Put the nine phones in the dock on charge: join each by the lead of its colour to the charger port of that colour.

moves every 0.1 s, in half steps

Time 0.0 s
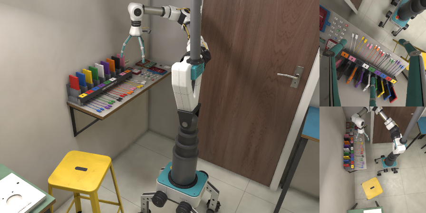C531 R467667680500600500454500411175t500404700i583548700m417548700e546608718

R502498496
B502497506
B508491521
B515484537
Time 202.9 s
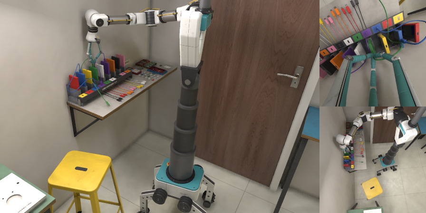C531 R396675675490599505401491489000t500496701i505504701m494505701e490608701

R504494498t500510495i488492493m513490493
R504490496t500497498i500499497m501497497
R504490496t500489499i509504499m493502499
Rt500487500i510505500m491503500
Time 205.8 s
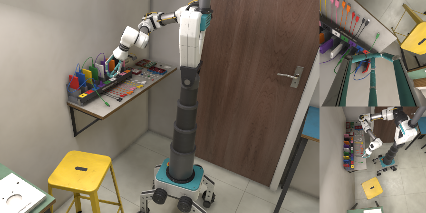C531 R433677622457589517462499408000t500496700i505503700m495503700e489614697

R484620498
R474622511t500502498i497498498m503497498
R472620515t500496499i502501499m498501499
R468612515t500492500i505503500m494503500
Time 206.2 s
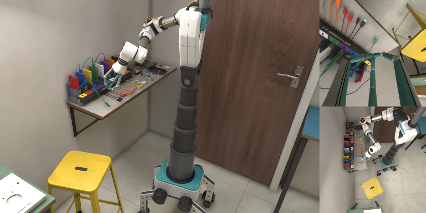C531 R430698623456588517466501406000t500494699i506504699m494503700e492623696

R466602515i505503500m494503500e514534492
R468582513m496502500e508524492
R474560509
R484536504i501500500
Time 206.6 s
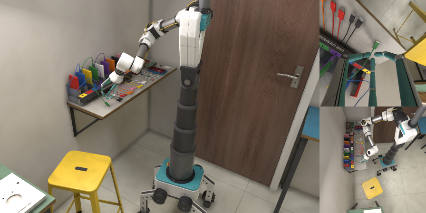C531 R424713626456588517466501406012t500487700i511506699m489506700e494628694

hold
hold
hold
hold
R496510500500502502500
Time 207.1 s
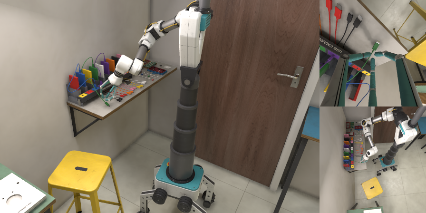C531 R423716626455588516466500406013t500487700i511506699m489506700e494629693

R492520502502502504500
R490526504502502504500
R490524502502502504500
R490522502
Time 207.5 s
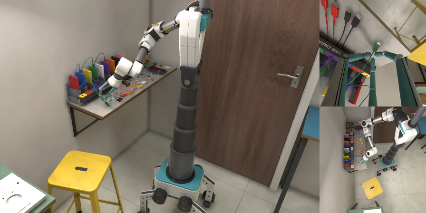C531 R421719627454587517465500406013t500487700i511506699m489506700e494631692

R490518502
R494512502
hold
hold
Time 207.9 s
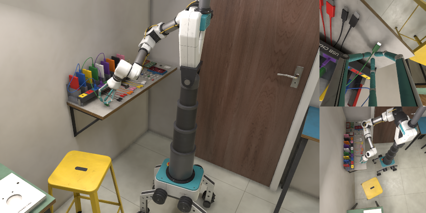C531 R420722627454587518465500406013t500487700i511506699m489506700e494632691

Rt500504500i498499500m502499500
Rt500506500i496498500m504498500
R500498498t500506500
Rt500506500i496498500m504497500
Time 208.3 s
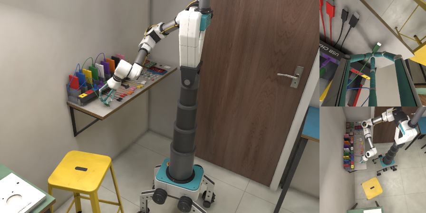C531 R420722627454587518465500406004t500493700i508505699m492505700e494632691

Rt500505500i496498500m504497500
Ri496498500m504497500
Ri496497500m504497500
Rt500507497i495496497m506496497
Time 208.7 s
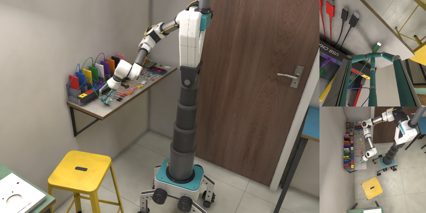C531 R420722627454587518465500406000t500495701i506504700m494503701e494632691

Rt500509497i492495497m509495496
Rt500510497i492495497
Rt500509497i492495497
hold
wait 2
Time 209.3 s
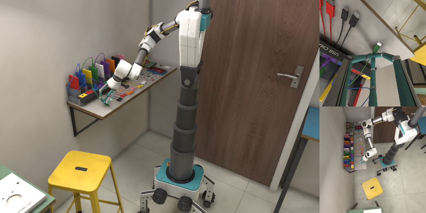C531 R420722627454587518465500406000t500497700i505504700m495504700e494632691

R504498498
R520496498496504494500
R542494501494508486500
R570492504489512476500e515488528
R592492506487516470500e521488537
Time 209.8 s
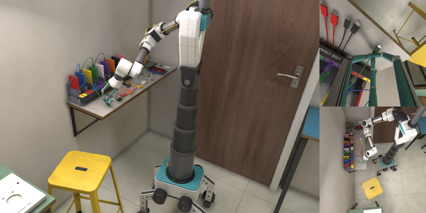C531 R424722628458589517462500407000t500497700i505504700m495504700e496632693

R608496505487518472500e531496537
R618510503492518480500e539514529
R612540495508516508500t500506497i493495497m507494497e546550503
R598566486523514537500t500504498i495496498m506495498e547584467
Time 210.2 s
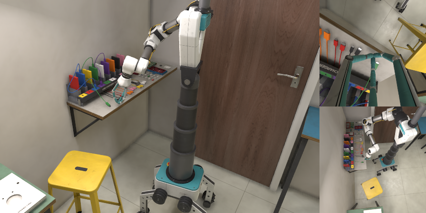C531 R445724629471595516452500412000t500497700i505504700m495504700e502634698

R570578484533508557500t500505497m506495497e541600439
R540572483535504563500t500505498i494496497e534594427
R518558488531502555500e524574433
R506542494523500543500t500505498i495496497m506496497e517552444
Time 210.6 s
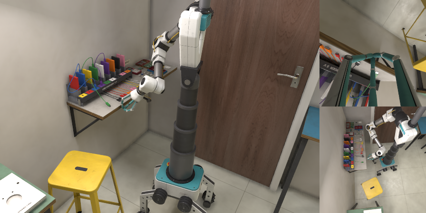C531 R452736628445576534448500414000t500496700i505504700m495503700e507649686

R500524498515500526500t500500498i499499498m502499498
Rt500491499i507503499m494504499
Rt500485500i512506500m488507500
Rt500486501i511506501
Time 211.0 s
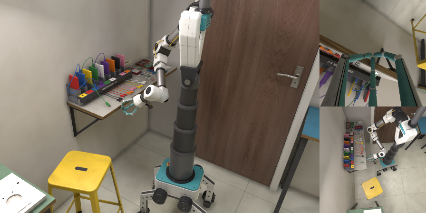C531 R452738628437567539448500414006t500491699i508505698m492505699e509653682

hold
Rt500498500m498501500
hold
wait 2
R514488488
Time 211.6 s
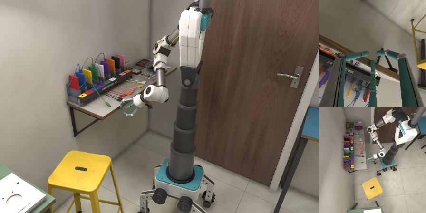C531 R452738628437567539448500414027t500480699i517510699m483510700e509653682

R528474481
R529446473
R517418472e490488508
R493396476498498498500e476472513
